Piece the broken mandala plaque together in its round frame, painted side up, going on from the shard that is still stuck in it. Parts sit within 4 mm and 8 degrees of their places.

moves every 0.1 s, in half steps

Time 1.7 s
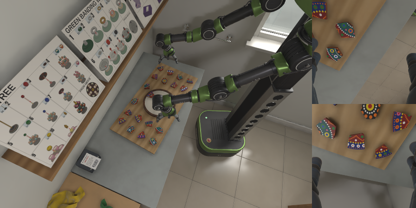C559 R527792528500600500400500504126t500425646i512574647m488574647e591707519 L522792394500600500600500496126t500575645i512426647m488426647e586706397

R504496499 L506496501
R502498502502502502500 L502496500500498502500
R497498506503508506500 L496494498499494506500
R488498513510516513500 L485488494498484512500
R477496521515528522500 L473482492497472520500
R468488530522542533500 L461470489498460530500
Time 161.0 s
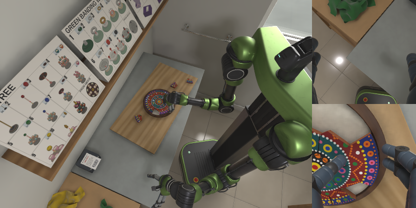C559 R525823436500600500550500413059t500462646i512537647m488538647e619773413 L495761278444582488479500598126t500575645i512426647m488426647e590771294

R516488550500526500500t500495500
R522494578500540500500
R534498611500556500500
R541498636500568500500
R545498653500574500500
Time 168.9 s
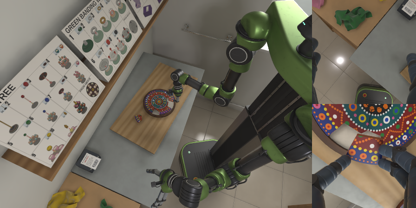C559 R535815452483598511465484592040t500472645i512530647m488529647e606745411 L495730278444582488479500598126t500575645i512426647m488426647e590741294

R491532459475554479500
R494528465482544480500
R497520475490532485500
R500514484493520491500
R501506492497510496500
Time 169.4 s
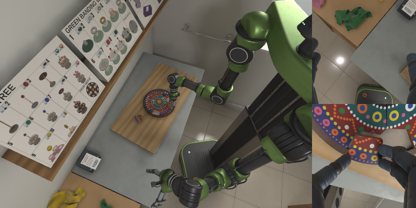C559 R534821445499600501495499600040t500472645i512530647m488529647e602745414 L495730278444582488479500598126t500575645i512426647m488426647e590741294

hold
hold
hold
R504506502
R503512504
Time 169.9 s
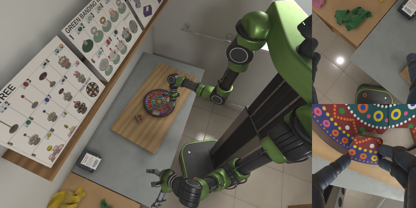C559 R534822445500600501496499600040t500472645i512530647m488529647e602745414 L495730278444582488479500598126t500575645i512426647m488426647e590741294

R503516504
R501514504
R500510500
R498506500
R496502498
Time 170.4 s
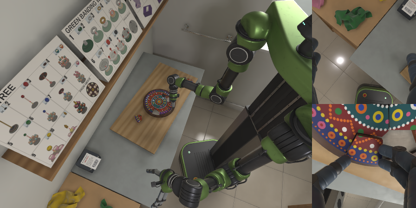C559 R533824445500600501496499600040t500472645i512530647m488529647e601745414 L495730278444582488479500598126t500575645i512426647m488426647e590741294

R498502498
R500502498
hold
R502504500
R502506500
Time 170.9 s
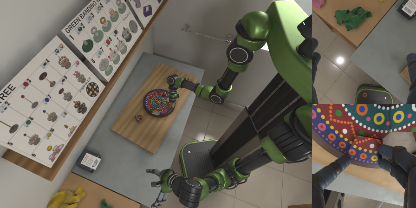C559 R533825445500600501496499600040t500472645i512530647m488529647e601745415 L495730278444582488479500598126t500575645i512426647m488426647e590741294

L502500500
hold
hold
hold
R502496500
R502494500t500504499i500496499m500496499
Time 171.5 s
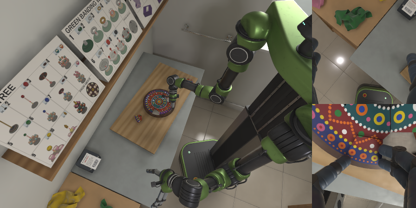C559 R533826445500600501496499600040t500472645i512530647m488529647e600745415 L495731278444582488479500598126t500575645i512426647m488426647e590741294

R502486500t500498500i500501500m500502500
R502482500t500493501i500505500m500505500
R507478507500504500500t500492501m500506500
R516482520500506500500t500494501
R531486542500512500500t500498500
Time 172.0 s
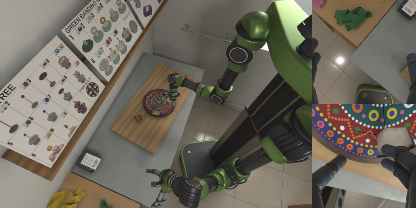C559 R535822447500600501498499600052t500464646i512534647m488534647e601745414 L495731278444582488479500598126t500575645i512426647m488426647e590741294

R546492564500518500500
R565496591500526500500
R580498613500532500500
R588500626500534500500
R592500631500532500500
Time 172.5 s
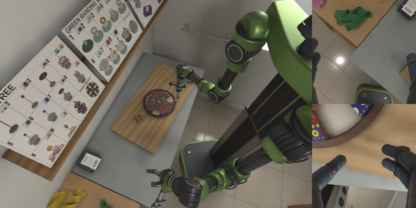C559 R549821469499600500519501598053t500464646i512534647m488534646e600745416 L495731278444582488479500598126t500575645i512426647m488426647e590741294

R594500631502530498500
R594500631502528498500
R594502631502524498500
R590506629500522498500
R582508614500516498500
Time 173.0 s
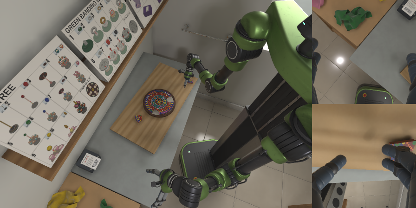C559 R566822495499600500537500593053t500464646i512534647m488534646e596743432 L495731278444582488479500598126t500575645i512426647m488426647e590741294

R566510593500512498500
R548510565502506498500
R531508542502504498500
R518504520
hold
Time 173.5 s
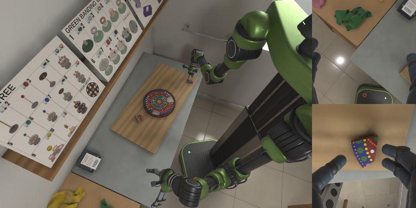C559 R576824510500600500542500591053t500464646i512534647m488534646e596740445 L495731279444582488479500598126t500575645i512426647m488426647e590741294

hold
hold
hold
R500512500t500505500i500495500m500495500
R500524500
R502528498t500505500i500495500m500495500
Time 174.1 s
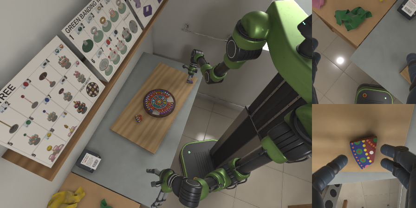C559 R576826510500600500542500591047t500468646i512531647m488532647e596739447 L495731279444582488479500598126t500575645i512426647m488426647e590741294

R502522498t500505500i500495500m500495500
R502514498t500505500i500495500m500495500
Rt500505500i500495500m500495500
Rt500505500i500495500m500495500
Rt500505500i500495500m500495500
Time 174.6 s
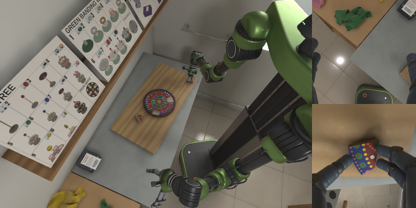C559 R576830510500600500542500591033t500475646i512525647m488525647e596739448 L495731279444582488479500598126t500575645i512426647m488426647e590741294

Rt500505500i500495500m500495500
Rt500505500i500494500m500495500
Rt500505500m500495500
Rt500505500i500499500m500495500
Rt500503499i500497499m500499499
Rt500506498i500494498m500496498
Rt500509496i500491497m500493497
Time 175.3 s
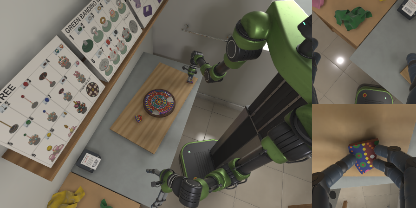C559 R576829510500600500542500591025t500480646i512523647m488520647e596739448 L495731279444582488479500598126t500575645i512426647m488426647e590741294

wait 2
R502494498
R502484498
R502474498
R500466498
R495464491
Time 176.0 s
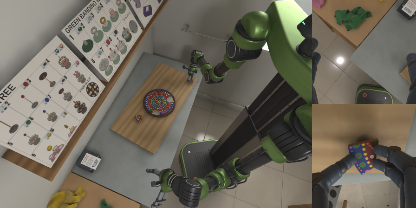C559 R576826510500600500542500591025t500479645i512523647m488520647e596739446 L495731279444582488479500598126t500575645i512426647m488426647e590741294

R486464482500502500500
R468472466
R451482445500504500500
R429490424500506500500
R413496406
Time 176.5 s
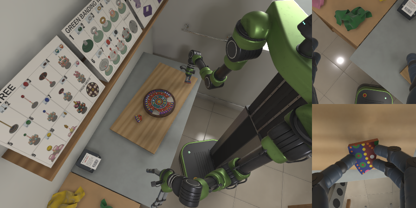C559 R568821502501600501544499590025t500480645i512523647m488520647e596742436 L495731279444582488479500598126t500575645i512426647m488426647e590741294

R403498397500504502500
R399498392
R399498392
R399498392
R399498394
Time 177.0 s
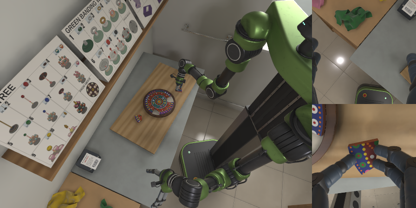C559 R547820478501600501546499589025t500480645i512523647m488520647e597745421 L495731278444582488479500598126t500575645i512426647m488426647e590741294

R399498394500498502500
R399498394
R399500394
R397500394
R397500394498502502500
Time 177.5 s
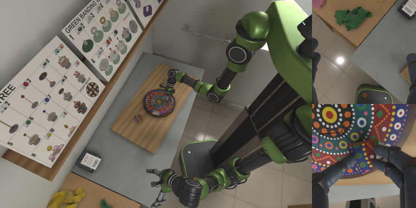C559 R525821455501600501545498589025t500480645i512523647m488520647e598745417 L495731278444582488479500598126t500575645i512426647m488426647e590741294

R397498394498504502500
R401498396498506502500
R411500408499508504500
R427502424499508504500
R448502447
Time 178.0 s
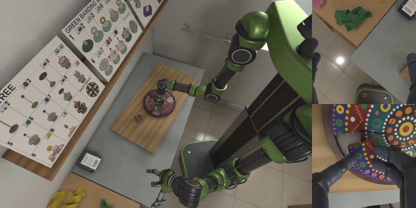C559 R506821434501600501548499588025t500480645i512523647m488520647e592744418 L495731278444582488479500598126t500575645i512426647m488426647e590741294

R466500465498504502500
R482498482
hold
hold
hold
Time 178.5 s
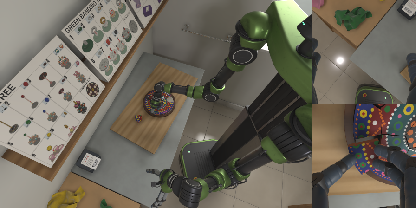C559 R500821428500600500550500587025t500480645i512523647m488520647e589744418 L495731278444582488479500598126t500575645i512426647m488426647e590741294

R504506502
R503514504500502500500
R503518504
R502516502
R503510506
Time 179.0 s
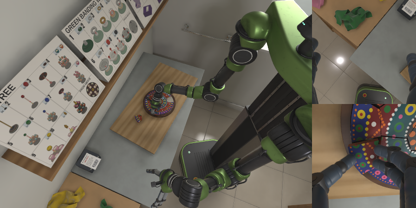C559 R500824429501600500551500586025t500480645i512523647m488520647e588744419 L495731278444582488479500598126t500575645i512426647m488426647e590741294

R503506510
R502502512
R503500510
hold
R502502502
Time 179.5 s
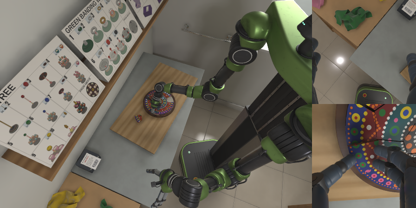C559 R500825431500600500551500586025t500479645i512523647m488520647e588744419 L495731278444582488479500598126t500575645i512426647m488426647e590741294

R502504500
R502506500
R502504500
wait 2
R502498500
R502494500t500502499i500497499m500500499
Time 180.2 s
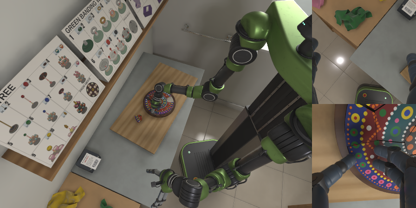C559 R501826431500600500551500586025t500479645i512523647m488520647e587744419 L495731278444582488479500598126t500575645i512426647m488426647e590741294

R502486500t500489500i500508500m500511500
R500480500t500480500i500516499m500519500
R493478495502502500500t500480501i500517500m500519501
R479480491500506500500t500488500m500512500
R454486482500514500500i500505500
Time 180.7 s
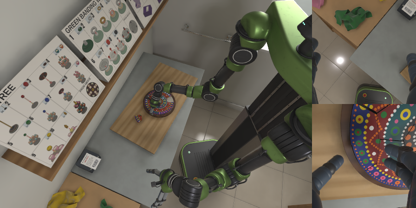C559 R498822430500600500553499585062t500460646i512539647m488539647e588744419 L495731278444582488479500598126t500575645i512426647m488426647e590741294

R428492477500524500500
R398500464500534500500
R376504458500542502500
R379506456500542502500
R398508463500536502500
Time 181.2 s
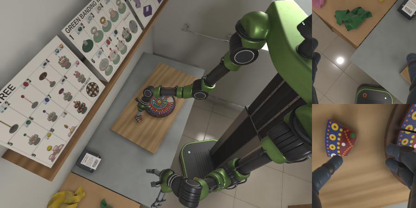C559 R475823421501600500573499568064t500459646i512540647m488540647e571740420 L495731278444582488479500598126t500575645i512426647m488426647e590741294

R429508473500526502500
R456506484500518502500
R479504491500510502500
hold
hold
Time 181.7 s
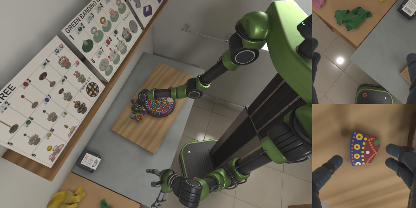C559 R467824418500600500580500560064t500459646i512540647m488540647e561736419 L495731278444582488479500598126t500575645i512426647m488426647e590741294

hold
R500512500t500504500i500496500m500496500
R500524502t500505500i500495500m500495500
R500528502t500505500i500495500m500495500
R502522502t500505500i500495500m500495500
R502512502t500505500i500495500m500495500
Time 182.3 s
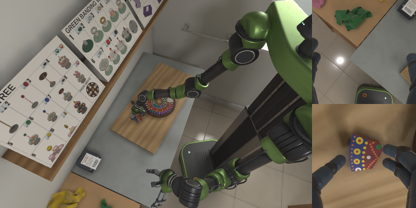C559 R467829418500600500580500560054t500464646i512535647m488535647e558734420 L495731278444582488479500598126t500575645i512426647m488426647e590741294

Rt500505500i500495500m500495500
Rt500505500i500495500m500495500
Rt500505500i500495500m500495500
Rt500505500i500495500m500495500
Rt500505500i500494500m500495500
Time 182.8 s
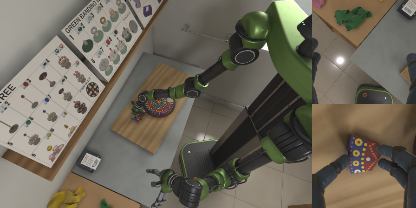C559 R467829419500600500580500560040t500472646i512529647m488528647e557734420 L495731278444582488479500598126t500575645i512426647m488426647e590741294

Rt500505500i500494500m500495500
R502500498t500505500i500499500m500495500
Rt500505500i500499499m500495500
Rt500502499i500496499m500498499
Rt500505498i500493498m500495498
Rt500508497i500491498m500493498
Rt500509497i500490498m500492498
R502498498
R502492498
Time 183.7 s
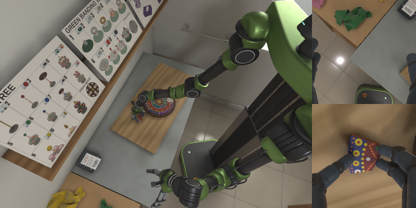C559 R467829419500600500580500560034t500475645i512529647m488525647e557734420 L495731278444582488479500598126t500575645i512426647m488426647e590741294

R502484500
R502474500
R504466501
R506460501500496502500
R509460505501490506500
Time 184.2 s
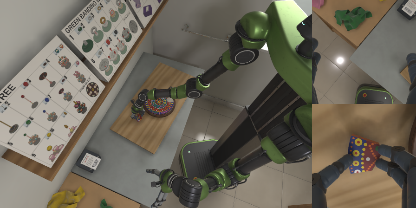C559 R467824418500600500580500560034t500475645i512528647m488524647e561736419 L495731278444582488479500598126t500575645i512426647m488426647e590741294

R519468509503480510500
R526474514502468514500
R540480521506454519500
R547482526507442523500
R555486529511436526500
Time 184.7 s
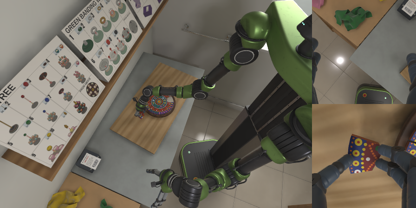C559 R473819422488599502561506579034t500475645i512528647m488524647e572740420 L495731278444582488479500598126t500575645i512426647m488426647e590741294

R555488527515432524500
R557492530518432516500
R555494529519430511500
R554496531520430503500
R556498532520430499500
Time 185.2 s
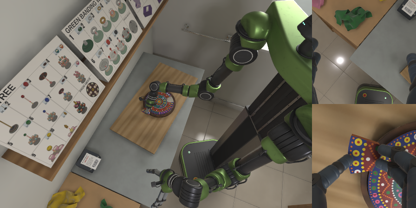C559 R483817428474597503518501598034t500475645i512528647m488524647e581743420 L495731278444582488479500598126t500575645i512426647m488426647e590741294

R556498534521430497500
R558498534521430495500
R558498534523430495500
R558498532523430493500
R560500532523430493500
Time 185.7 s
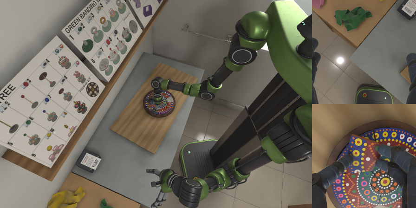C559 R496817436474596505460484590034t500475645i512528647m488524647e584743421 L495731278444582488479500598126t500575645i512426647m488426647e590741294

R560498534523430493500
R560500534523432493500
R558498534523432493500
R560500534523432491500
R560498536523430491500
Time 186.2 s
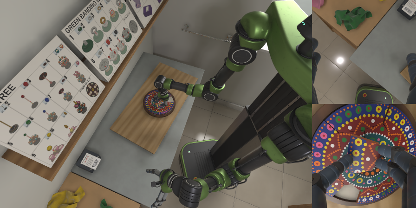C559 R509817444474596507420475555034t500475645i512528647m488524647e589744419 L495731278444582488479500598126t500575645i512426647m488426647e590741294

R560500536523430491500
R562500534522430489500
R560502534516432482500
R560506534513432477500
R556510536506434472500
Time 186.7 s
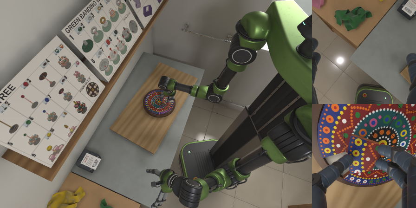C559 R522817452480598508402479503034t500475645i512528647m488524647e595745417 L495731278444582488479500598126t500575645i512426647m488426647e590741294

R554514535500436470500
R546514532496444471500
R541514526495454475500
R530510516494466483500
R521506511495478489500
